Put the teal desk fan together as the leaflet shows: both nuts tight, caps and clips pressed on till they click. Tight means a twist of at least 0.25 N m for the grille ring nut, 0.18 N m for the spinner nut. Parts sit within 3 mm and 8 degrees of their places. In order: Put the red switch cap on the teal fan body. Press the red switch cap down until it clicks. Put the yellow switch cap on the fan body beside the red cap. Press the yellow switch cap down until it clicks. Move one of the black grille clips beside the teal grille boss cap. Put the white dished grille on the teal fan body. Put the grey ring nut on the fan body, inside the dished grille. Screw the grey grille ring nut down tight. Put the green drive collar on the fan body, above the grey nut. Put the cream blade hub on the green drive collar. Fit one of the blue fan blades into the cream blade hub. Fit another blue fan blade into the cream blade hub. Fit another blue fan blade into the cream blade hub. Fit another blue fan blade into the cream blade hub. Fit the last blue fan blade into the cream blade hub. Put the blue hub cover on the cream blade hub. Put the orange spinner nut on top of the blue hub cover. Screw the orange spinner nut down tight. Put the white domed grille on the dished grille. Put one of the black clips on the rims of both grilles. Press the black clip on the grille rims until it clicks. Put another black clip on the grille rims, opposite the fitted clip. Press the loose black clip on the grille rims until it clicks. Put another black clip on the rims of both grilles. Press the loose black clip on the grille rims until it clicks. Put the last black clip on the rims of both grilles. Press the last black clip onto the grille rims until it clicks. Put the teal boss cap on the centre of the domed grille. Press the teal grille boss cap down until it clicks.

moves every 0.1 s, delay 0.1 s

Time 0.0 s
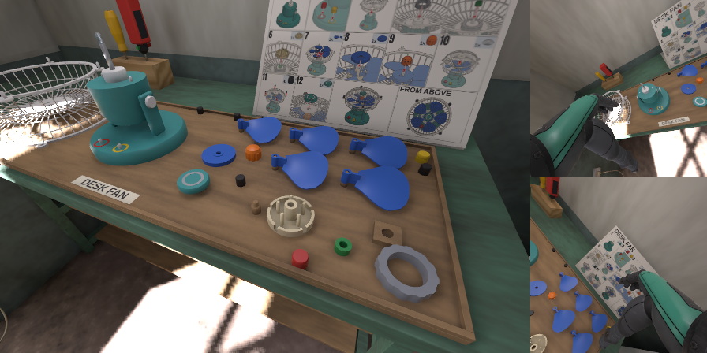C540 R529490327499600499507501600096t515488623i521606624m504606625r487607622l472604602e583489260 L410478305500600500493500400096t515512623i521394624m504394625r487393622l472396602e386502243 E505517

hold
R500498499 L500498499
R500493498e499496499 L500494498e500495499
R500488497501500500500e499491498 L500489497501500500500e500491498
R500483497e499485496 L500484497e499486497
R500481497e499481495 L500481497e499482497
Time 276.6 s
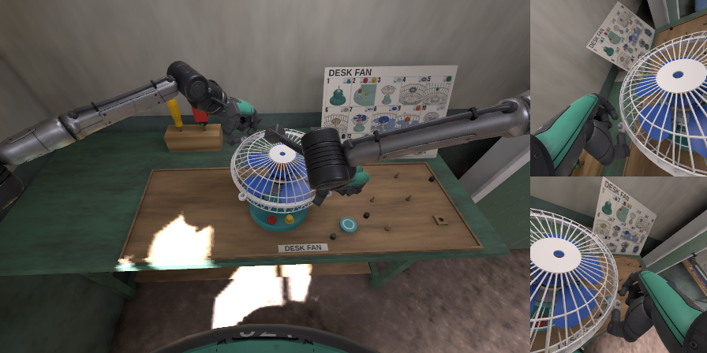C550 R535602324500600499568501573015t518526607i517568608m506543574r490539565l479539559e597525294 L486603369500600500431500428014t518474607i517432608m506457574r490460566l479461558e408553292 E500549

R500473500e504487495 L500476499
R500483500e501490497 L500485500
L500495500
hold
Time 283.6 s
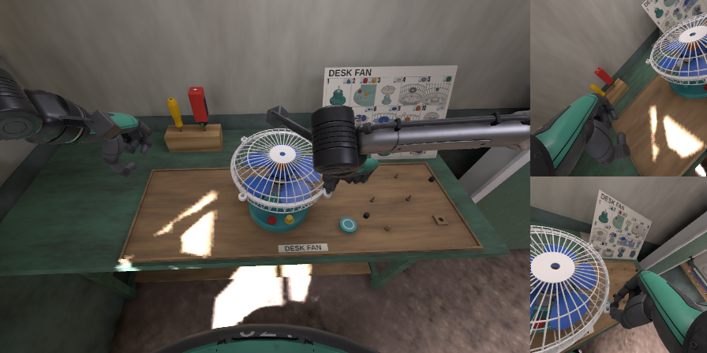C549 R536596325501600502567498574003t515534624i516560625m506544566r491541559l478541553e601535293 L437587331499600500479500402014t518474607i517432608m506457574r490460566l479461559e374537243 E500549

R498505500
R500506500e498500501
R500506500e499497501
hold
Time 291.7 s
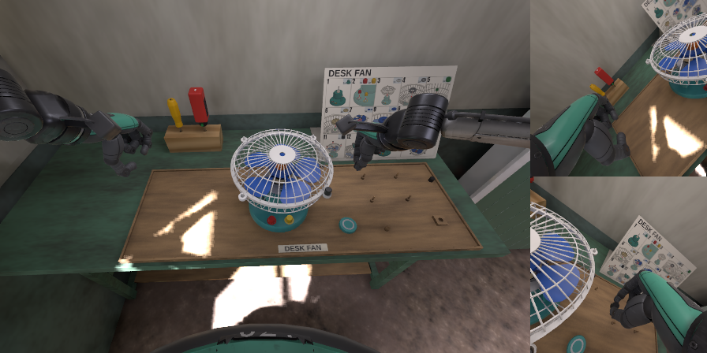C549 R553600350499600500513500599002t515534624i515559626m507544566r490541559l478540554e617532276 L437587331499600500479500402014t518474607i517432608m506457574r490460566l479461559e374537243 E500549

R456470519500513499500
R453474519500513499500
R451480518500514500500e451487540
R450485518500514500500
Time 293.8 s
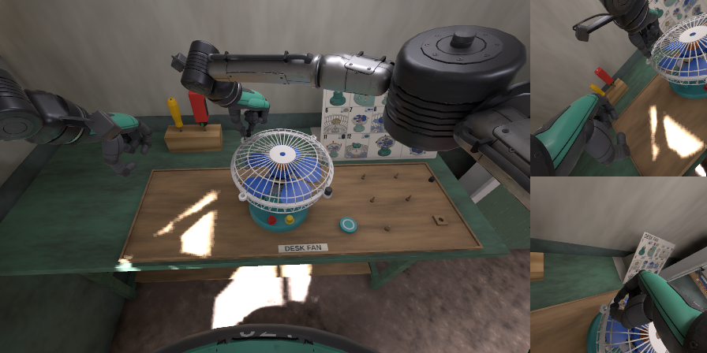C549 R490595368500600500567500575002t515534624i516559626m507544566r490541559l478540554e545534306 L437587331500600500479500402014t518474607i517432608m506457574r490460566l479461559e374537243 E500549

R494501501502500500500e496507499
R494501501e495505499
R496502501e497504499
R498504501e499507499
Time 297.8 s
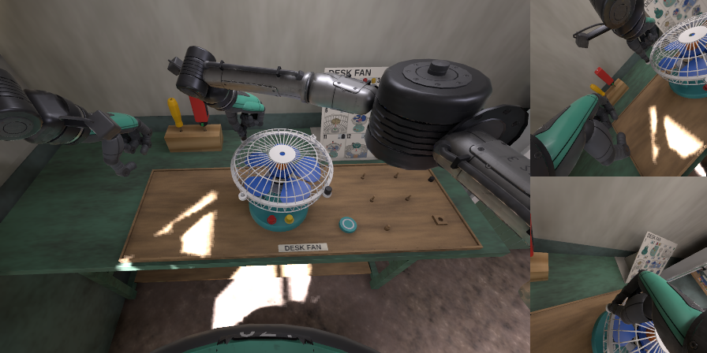C549 R487597369500600501567500575000t515541624i517551625m506544569r490541562l479540556e543540306 L437587331500600500479500402014t518474607i517432608m506457574r490460566l479461559e374537244 E500549

Rm500500503l500499502
R500501500t501507498i501493498
R501490500t501508498i501492497
R506482501500498500500t501505499i501496499
R514478501500497500500t500496499i499506500m500500501r500500502l501500501
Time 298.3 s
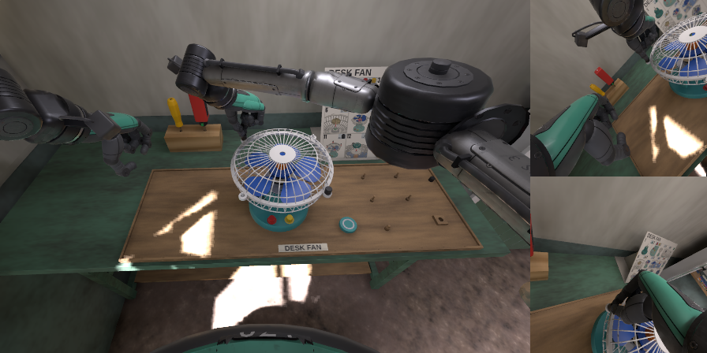C550 R487595368500600500566500575000t515540625i517551625m506544572r490540563l478539557e545539306 L437587331500600500479500402014t518474607i517432608m506457574r490460566l479461559e374537243 E500549

R528481502500495500500t500489500i498513500m500500502l500500502
R542485503500494500500t500488500i498516500m500500502r500500502
R554491505500493500500l500500501e557492499
R558497505499492500500i499505499m500500501e559493494
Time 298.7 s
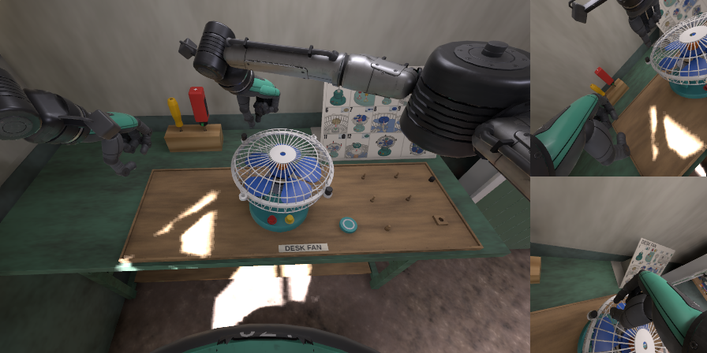C549 R500588370500600501561500579008t515531624i515563626m506544574r490540565l478539559e562536307 L437587331500600500479500402014t518474607i517432608m506457574r490460566l479461559e375537243 E500549

R558501505499492500500e556496490
R557503504499492500500i500499500e553500486
R557507503500492500500t500499500e550502483
R557509502500492500500e548503479
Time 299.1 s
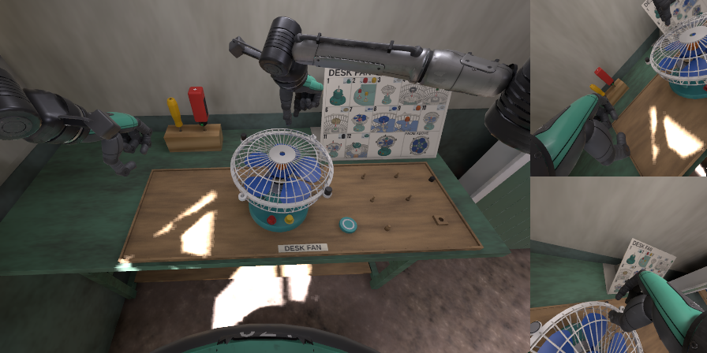C550 R524588372500600500551500586011t515528624i515566625m506544574r490540566l478539559e585535302 L437587331500600500479500402014t518474607i517432608m506457574r490460566l479461559e374537243 E500549

R556512502500492500500e544504477
R556513502500493500500e539504476
R556517501499493500500e537506474
R555517501500492500500e534505472
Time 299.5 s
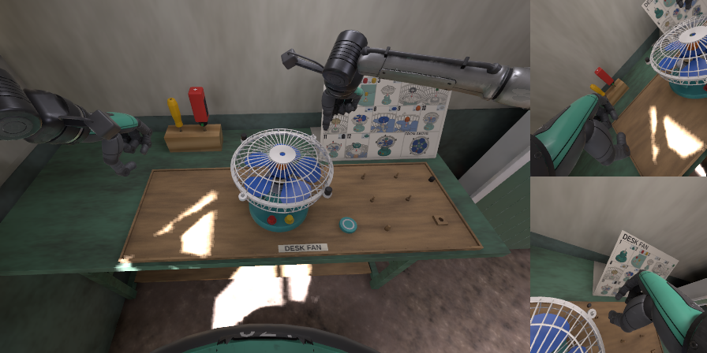C549 R547594373500600500542500591012t515528624i515566626m506544574r490540566l478539559e602537292 L437587331500600500479500402014t518474607i517432608m506457574r490460566l479461559e374537243 E500549

R554521500500492500500
R553520500500492500500
R553523499500492500500
R552524499500492500500
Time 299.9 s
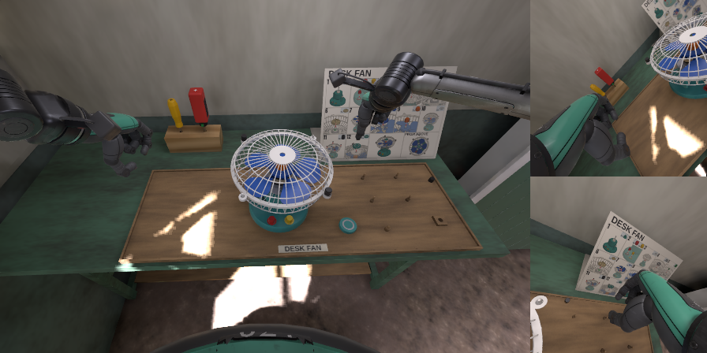C549 R569602373500600500531501595012t515528624i515566626m506544574r490540566l478539559e613540281 L437588331500600500479500402014t518474607i517432608m506457574r490460566l479461559e374537243 E500549

R552526499500492500500
R551527499500492500500e513503481
R551527498500492500500
R550528498500493500500
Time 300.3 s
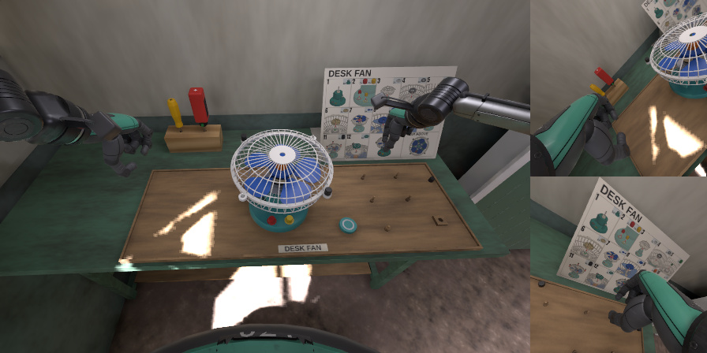C549 R590613373500600499519501598012t515528624i515566626m506544574r490540566l478539559e619542273 L437587331500600500479500402014t518474607i517432608m506457574r490460566l479461559e374537243 E500549

R549529498501493500500
R549530498501492500500
R549529497500492500500
R549529498500492500500
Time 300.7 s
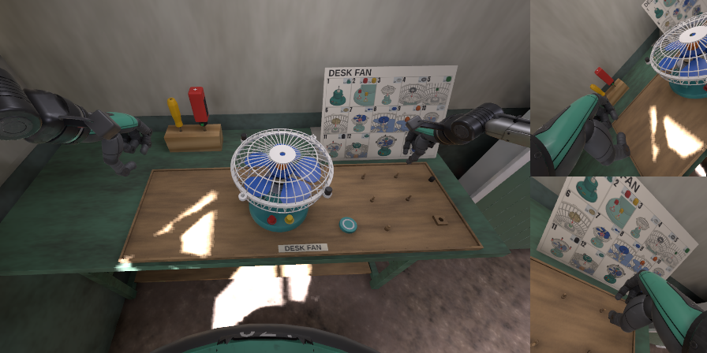C549 R610625372500600500509500600012t515528624i515566626m506544574r490540566l478539559e620545271 L437587331500600500479500402014t518474607i517432608m506457574r490460566l479461559e374537243 E500549

R548528498500492500500
R547527499500492500500
R540522499501493500500
R531517499501495500500
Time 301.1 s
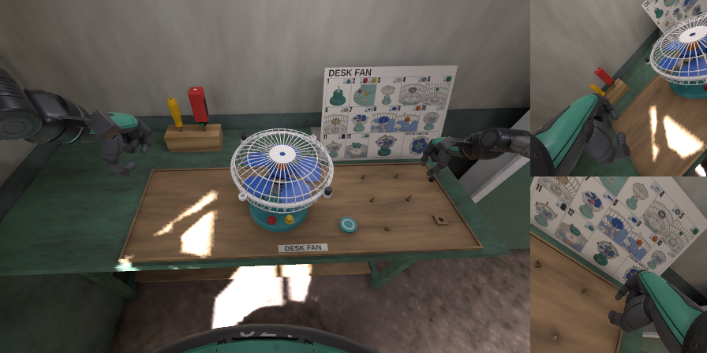C549 R630636372500600499498501600012t515528624i515566626m506544574r490540566l478539559e615554274 L437587331500600500479500402014t518474607i517432608m506457574r490460566l479461559e374537243 E500549

R518509499
hold
hold
hold
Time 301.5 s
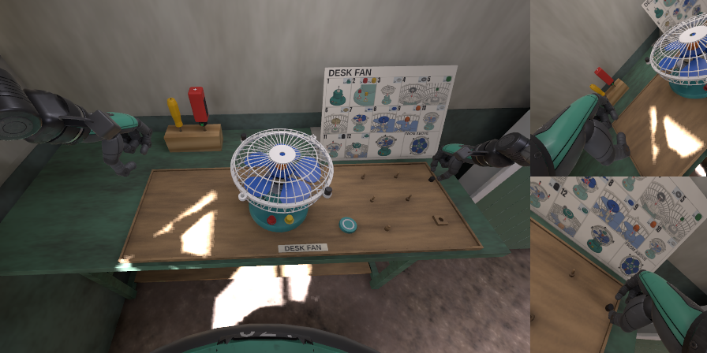C550 R636639371500600500495500600012t515528624i515566626m506544574r490540566l478539559e613557276 L437587331500600500479500402014t518474607i517432608m506457574r490460566l479461559e374537243 E500549

R501506500
R501512500t500503500i500496500
R500516500500499500500t500505500i500494500
R500513501t500505500i500494500
